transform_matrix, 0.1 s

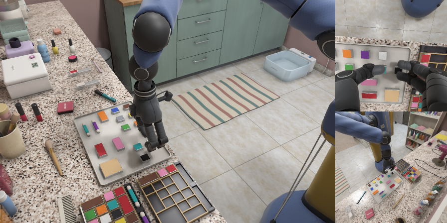R 598 -536 55, 0 1 -100, 25 97 1, 27, tips 0 -25 159, 15 24 161, -15 24 160. Base. Camera 966 -56 667, -53 -56 -64, -73 69 0
matrix: -0.969 0.246 -0.002 0.598 0.246 0.969 0.010 -0.536 0.005 0.009 -1.000 0.055; gripper: 0.027; thumb: 0.000 -0.025 0.159; index: 0.015 0.024 0.161; middle: -0.015 0.024 0.160
base: 0.000 0.000 0.000

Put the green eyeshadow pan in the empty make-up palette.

matrix: -0.969 0.246 -0.002 0.596 0.246 0.969 -0.002 -0.590 0.002 -0.002 -1.000 0.054; gripper: 0.026; index: 0.015 0.023 0.160; middle: -0.015 0.023 0.160
